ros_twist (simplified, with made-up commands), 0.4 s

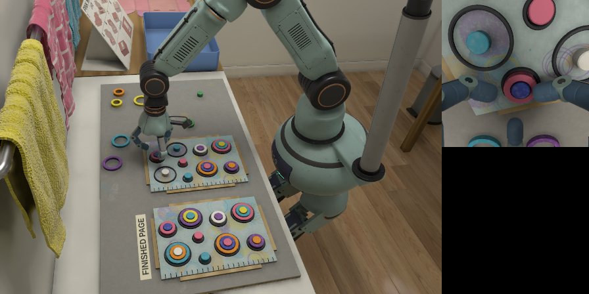R 443 -44 43, 1 0 -100, 78 63 1, 40, tips 0 -28 133, 25 14 133, -25 14 133. Base. Camera 571 775 839, -28 -68 -68, -95 30 9

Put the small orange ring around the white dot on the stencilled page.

twist: {linear: {x: 0.041, y: -0.201, z: 0.026}, angular: {x: 0.00, y: 0.00, z: 0.00}}
gripper: {position: 0.041}
thumb: {thumb_x: 0.000, thumb_y: 0.000, thumb_z: 0.000}
index: {index_x: 0.000, index_y: 0.000, index_z: 0.000}
middle: {middle_x: 0.000, middle_y: 0.000, middle_z: 0.000}
cmd_vel: {linear: {x: 0.000, y: 0.000}, angular: {z: 0.000}}
